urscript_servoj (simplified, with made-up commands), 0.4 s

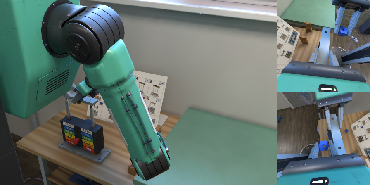R joints 9 17 -48 125 41 -81 151, 340 62 328, 1 65 -76, 100 -1 0, 35. L joints 1 40 -24 119 77 -71 -59, 397 143 300, -1 -74 -67, -100 2 0, 35. Torso joints 913. Base. Camera -443 -647 920, 77 42 -48, 48 -88 -1
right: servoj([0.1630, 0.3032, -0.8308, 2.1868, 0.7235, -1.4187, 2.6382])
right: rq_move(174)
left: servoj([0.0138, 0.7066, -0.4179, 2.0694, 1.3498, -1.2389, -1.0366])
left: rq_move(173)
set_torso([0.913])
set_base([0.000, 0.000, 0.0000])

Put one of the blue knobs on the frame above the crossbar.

right: rq_move(254)
left: servoj([-0.0036, 0.6891, -0.4111, 2.0478, 1.3360, -1.2335, -1.0582])
left: rq_move(254)
set_base([0.000, 0.000, -0.0001])
